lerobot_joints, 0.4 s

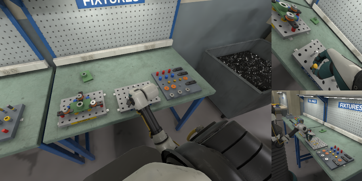R joints 0 6 119 7 -82 -1, 423 -242 922, 0 0 -100, 100 8 0, 12, tips 16 33 124, 24 61 126, 7 60 125, -10 42 56, -22 42 51. Torso joints 437. Base. Head -30 50. Camera 58 -42 1535, 56 -32 -77, -50 -87 0
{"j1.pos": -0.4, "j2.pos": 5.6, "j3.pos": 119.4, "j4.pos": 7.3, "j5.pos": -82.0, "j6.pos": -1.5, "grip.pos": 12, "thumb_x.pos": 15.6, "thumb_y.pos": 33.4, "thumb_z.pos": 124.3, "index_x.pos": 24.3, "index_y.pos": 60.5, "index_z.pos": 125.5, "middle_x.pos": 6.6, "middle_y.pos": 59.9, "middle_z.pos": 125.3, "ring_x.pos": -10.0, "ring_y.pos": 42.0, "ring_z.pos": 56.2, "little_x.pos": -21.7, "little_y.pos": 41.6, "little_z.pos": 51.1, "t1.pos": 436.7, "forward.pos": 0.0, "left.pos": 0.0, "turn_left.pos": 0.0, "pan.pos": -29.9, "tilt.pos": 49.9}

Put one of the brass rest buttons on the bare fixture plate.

{"j1.pos": -0.7, "j2.pos": 5.8, "j3.pos": 118.5, "j4.pos": 7.5, "j5.pos": -80.7, "j6.pos": -1.5, "grip.pos": 0, "thumb_x.pos": 17.2, "thumb_y.pos": 49.0, "thumb_z.pos": 119.4, "index_x.pos": 22.0, "index_y.pos": 52.7, "index_z.pos": 122.6, "middle_x.pos": 6.2, "middle_y.pos": 53.0, "middle_z.pos": 122.2, "ring_x.pos": -10.4, "ring_y.pos": 41.5, "ring_z.pos": 56.8, "little_x.pos": -21.3, "little_y.pos": 41.4, "little_z.pos": 51.5, "t1.pos": 436.7, "forward.pos": 0.0, "left.pos": 0.0, "turn_left.pos": 0.0, "pan.pos": -29.9, "tilt.pos": 49.9}
